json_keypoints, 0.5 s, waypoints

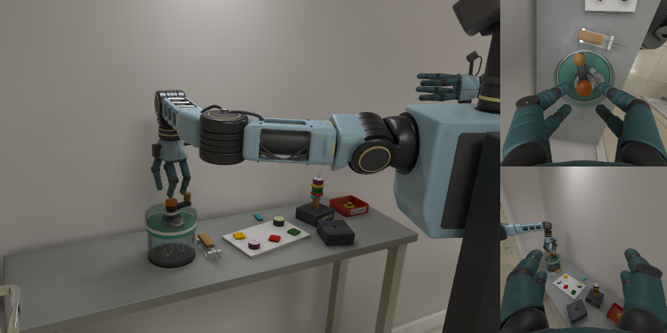R 420 -48 477, 40 91 -7, 92 -40 2, 112, tips 19 -66 131, 19 66 131, -19 66 131, -19 -66 131. L 386 620 202, 0 0 -100, -85 -52 0, 37, tips 19 27 131, 19 -26 131, -19 -26 131, -19 27 131. Base. Camera -729 581 648, 94 -14 -33, -13 -99 5
{"right": {"points": [371.8, -157.8, 485.6, 359.4, -21.9, 475.3, 480.1, -74.3, 478.4], "thumb": [18.6, -65.8, 131.2], "index": [18.6, 65.7, 131.2], "middle": [-18.6, 65.7, 131.2], "ring": [-18.6, -65.7, 131.2]}, "left": {"points": [385.6, 619.7, 322.0, 361.6, 605.2, 201.9, 410.4, 634.9, 202.1], "thumb": [19.0, 26.9, 131.0], "index": [18.6, -26.4, 131.3], "middle": [-18.6, -26.4, 130.9], "ring": [-18.6, 26.7, 131.0]}, "base": [0.0, 0.0, 0.000]}

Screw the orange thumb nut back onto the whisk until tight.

{"right": {"points": [371.9, -157.6, 485.4, 359.4, -21.7, 475.3, 480.2, -74.2, 478.4]}, "left": {"points": [380.0, 618.2, 324.4, 363.3, 595.3, 204.3, 396.4, 641.9, 204.4], "thumb": [19.0, 27.0, 131.0], "index": [18.6, -26.5, 131.3], "middle": [-18.6, -26.5, 130.9], "ring": [-18.6, 26.8, 130.9]}, "base": [0.1, 0.1, 0.000]}
